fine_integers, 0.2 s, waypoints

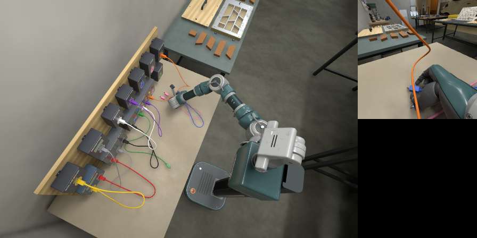R 550 -460 15, 43 -46 -78, -73 -68 -1, 14, tips 15 26 124, 15 67 125, 7 44 74, -10 40 66, -22 39 60. Base. Camera 378 265 1211, 7 -40 -91, -93 -37 9
55022,-45986,1487,25071,-10962,8946,1397,1515,2625,12407,1485,6690,12537,658,4353,7397,-1013,4002,6603,-2175,3922,5966,0,0,0

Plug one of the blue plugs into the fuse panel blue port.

55042,-45975,1586,25072,-10963,8948,769,1515,3025,12407,1585,6190,12537,652,4370,7411,-1017,3993,6603,-2152,3925,5972,-8,-1,-3
